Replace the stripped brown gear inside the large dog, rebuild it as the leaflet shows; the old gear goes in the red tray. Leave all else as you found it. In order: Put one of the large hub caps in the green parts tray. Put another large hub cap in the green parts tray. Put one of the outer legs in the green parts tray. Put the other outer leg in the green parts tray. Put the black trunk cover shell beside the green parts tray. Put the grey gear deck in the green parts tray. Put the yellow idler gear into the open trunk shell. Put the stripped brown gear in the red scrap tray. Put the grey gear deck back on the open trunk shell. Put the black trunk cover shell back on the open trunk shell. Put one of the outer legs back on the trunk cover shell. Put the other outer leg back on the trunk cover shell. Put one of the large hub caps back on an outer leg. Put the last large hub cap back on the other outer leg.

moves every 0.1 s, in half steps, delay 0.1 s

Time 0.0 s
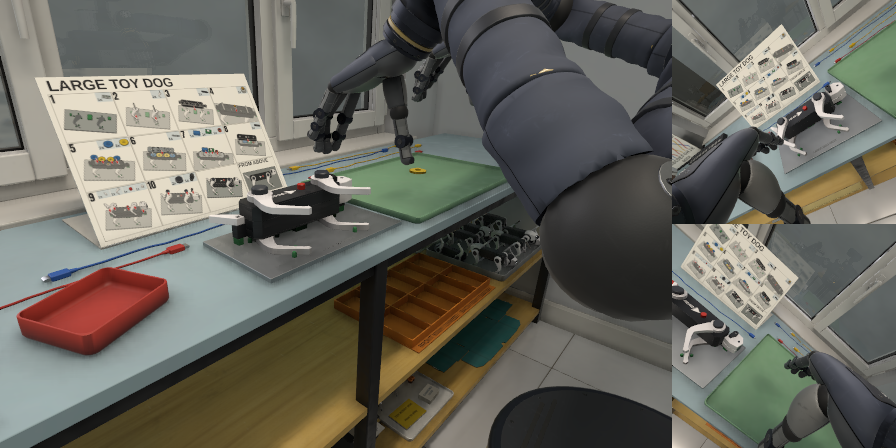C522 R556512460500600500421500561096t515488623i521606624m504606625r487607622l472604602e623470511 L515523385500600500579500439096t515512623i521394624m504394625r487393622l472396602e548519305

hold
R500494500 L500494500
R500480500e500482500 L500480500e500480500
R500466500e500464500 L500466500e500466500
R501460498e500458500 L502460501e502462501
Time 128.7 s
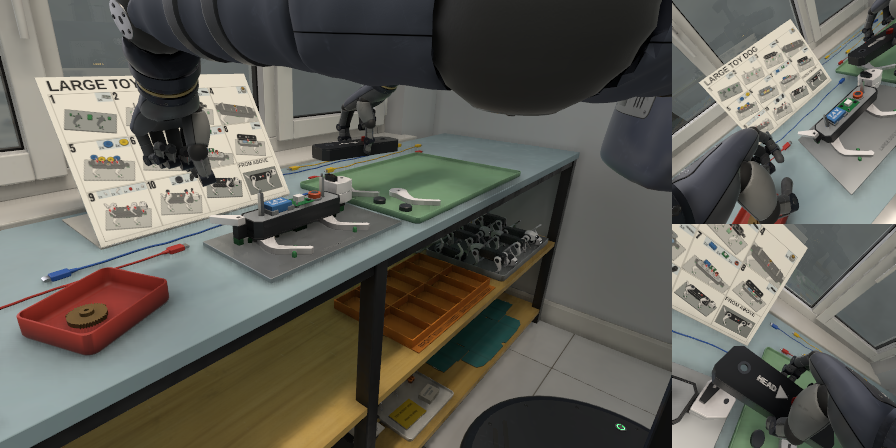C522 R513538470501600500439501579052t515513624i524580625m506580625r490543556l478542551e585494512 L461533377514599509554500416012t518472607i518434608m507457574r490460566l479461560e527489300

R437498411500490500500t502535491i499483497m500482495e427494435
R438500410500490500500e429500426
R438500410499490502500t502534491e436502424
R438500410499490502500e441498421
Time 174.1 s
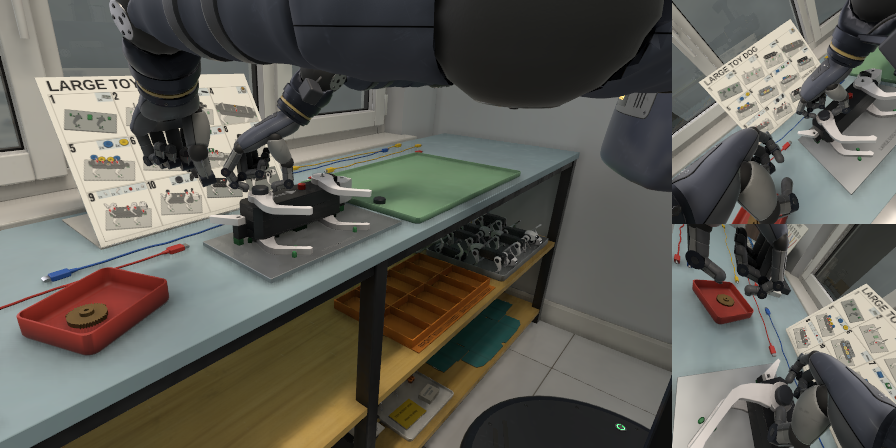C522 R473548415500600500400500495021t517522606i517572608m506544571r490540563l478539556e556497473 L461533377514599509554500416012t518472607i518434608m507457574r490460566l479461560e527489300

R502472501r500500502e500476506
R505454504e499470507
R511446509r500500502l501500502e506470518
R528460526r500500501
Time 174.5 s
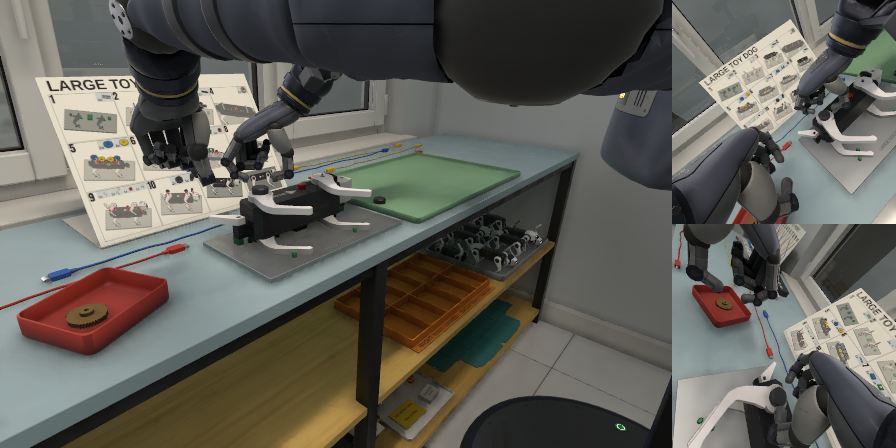C522 R473542415500600500400500495020t517522606i517572608m506543574r490540565l478539558e556493474 L461533377514599509554500416012t518472607i518434608m507457574r490460566l479461560e527488300

R546480548
R565494566
R575498575
R580500579
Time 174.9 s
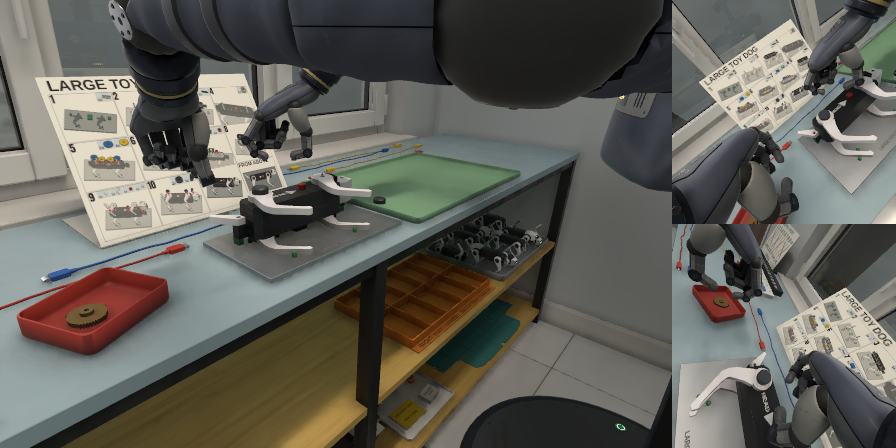C522 R482537424500600500400500495021t517522606i517572608m506544574r490540566l479539559e561491486 L461533377514599509554500416012t518472607i518434608m507457574r490460566l479461560e527489300

R581500578e572500582 L500500500
R583502579e578496578
R581502580e583498572
R581508580e590500567
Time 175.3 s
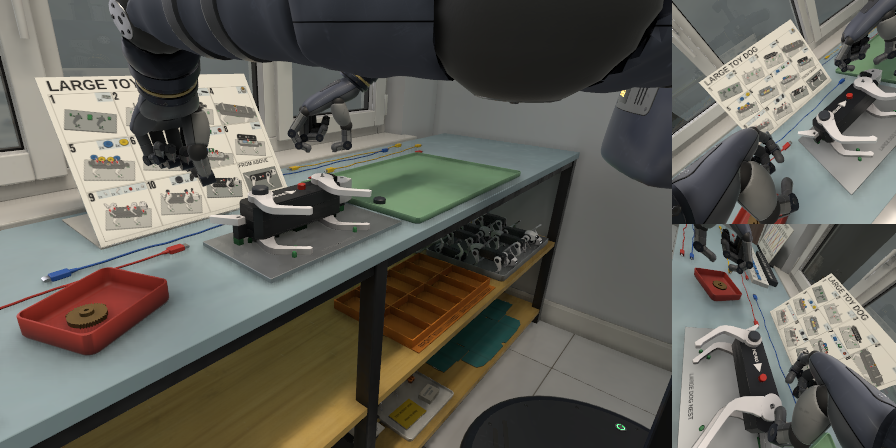C522 R499536442499600500400499495021t517522606i517572608m506544574r490540566l479539559e577491505 L461533377514599510554500416012t518472607i518434608m507457574r490460566l479461560e527488300

R578514578e595500561
R577528574e595504550
R570546568
R560566559
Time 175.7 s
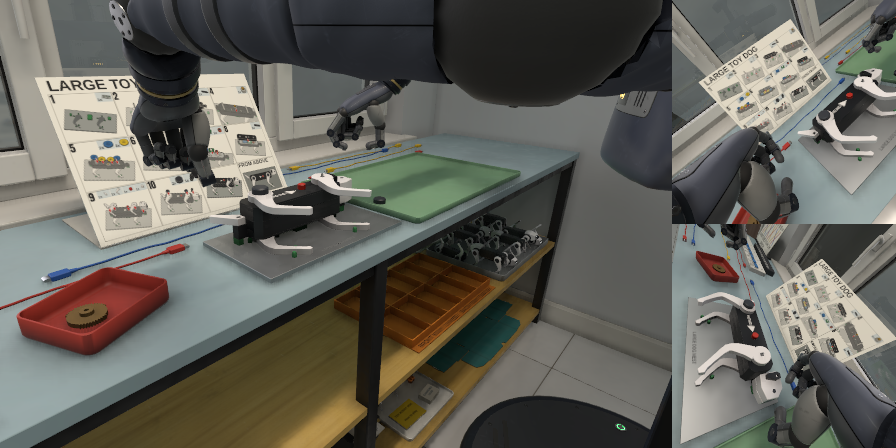C522 R516540459500600500400500495021t517522606i517572608m506543574r490540566l479539559e597492519 L461533377514599509554500416012t518472607i518434608m507457574r490460566l479461560e527488300

R549580547
R535580533
R521568521
R512546510
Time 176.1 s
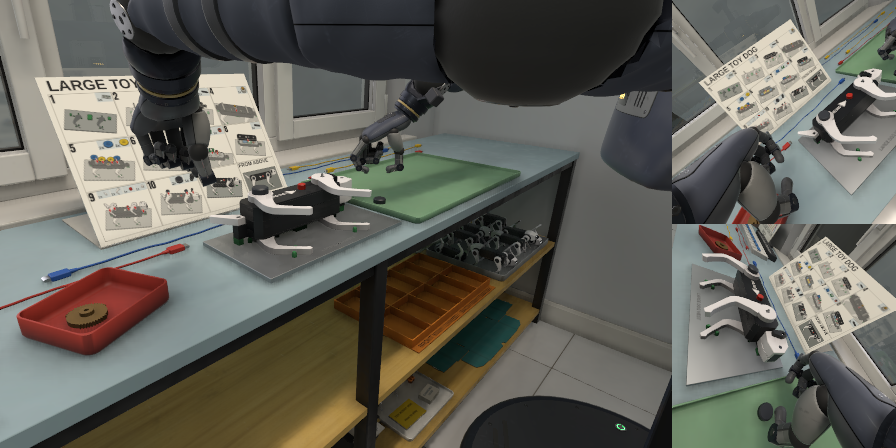C522 R527555469500600500400500495021t517522606i517572608m506543574r490540566l479539559e612497524 L461533377514599509554500416012t518472607i518434608m507457574r490460566l479461560e527488300

R508526507
R503512503
R502506501
hold
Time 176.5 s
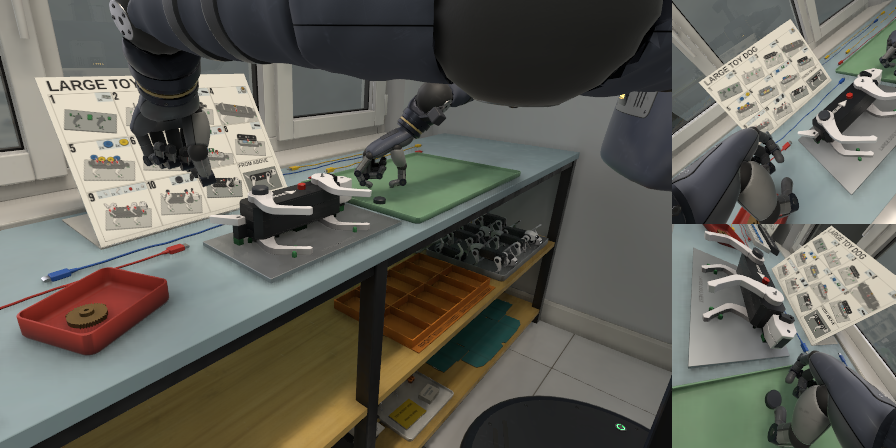C522 R529562471500600500400500495021t517522606i517572608m506543574r490540566l479539559e614499524 L461533377514599509554500416012t518472607i518434608m507457574r490460566l479461560e527488300

hold
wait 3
R499508502
R499518502
R500528500
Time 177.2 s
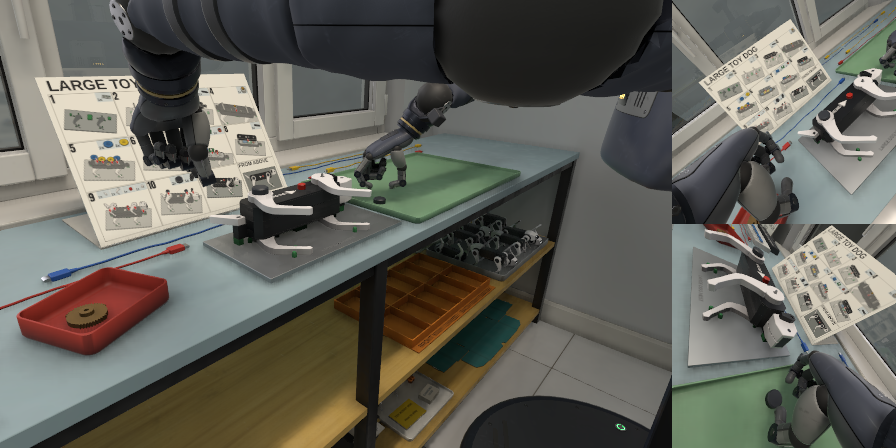C522 R528563471500600500400500495021t517522606i517572608m506543574r490540566l479539559e614499524 L461533377514599509554500416012t518472607i518434608m507457574r490460566l479461560e527488300

R498532499
R500526500e493504496
R500518500
hold
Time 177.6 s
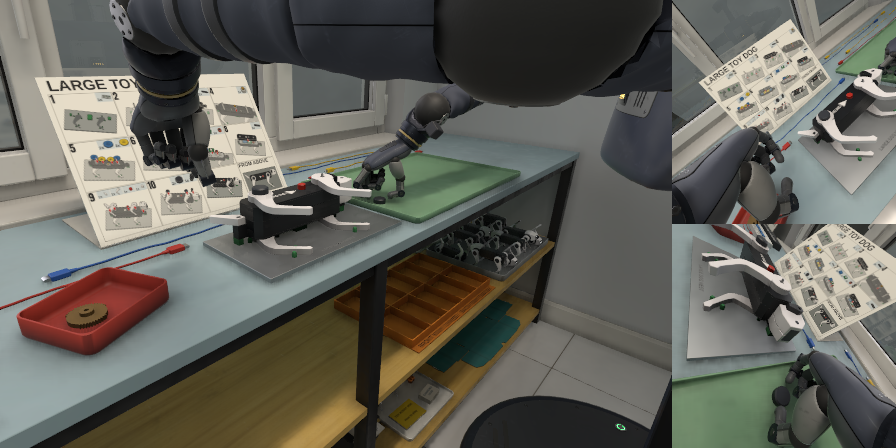C522 R528570471501600500400501495021t517522606i517572608m506543574r490540566l479539559e613501523 L461533377514599509554500416012t518472607i518434608m507457574r490460566l479461560e527488300

hold
hold
Rt501508500i501491499
Rt501512500i501488500
Ri501492500
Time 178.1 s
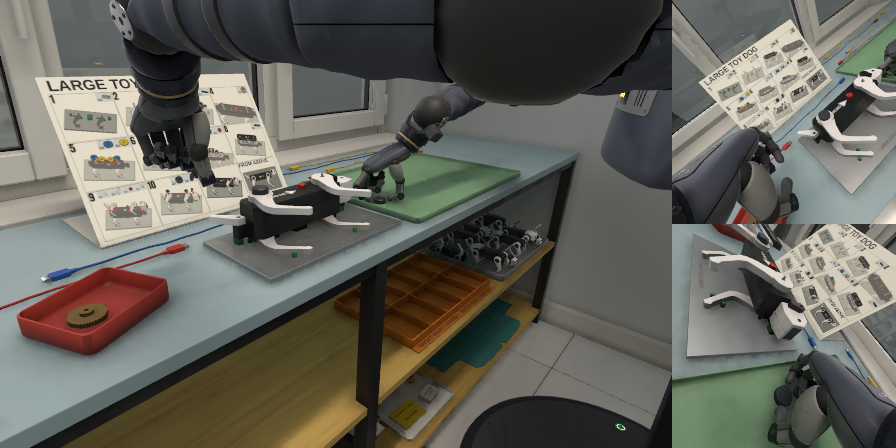C522 R528570471500600500400500495018t517524606i517570608m506543574r490540566l479539559e613501523 L461533377514599509554500416012t518472607i518434608m507457574r490460566l479461560e527488300

Rt500502500i500499499
Rt500501497i501496496m500500498r500500498l500500499
R500504500t500504496i501492495m500500497r500500497l500500497
R500496500t500506497i501491496m500500497
